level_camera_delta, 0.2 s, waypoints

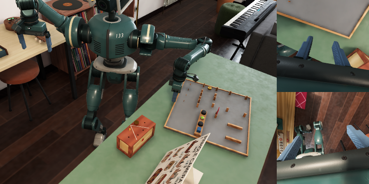R -425 581 947, 0 100 0, -99 0 11, 110. L 257 840 951, 0 100 0, -27 0 -96, 48. Base. Camera 976, 5 65 76, 100 -7 0

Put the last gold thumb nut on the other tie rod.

R500501500500500500500 L541506534500486499500
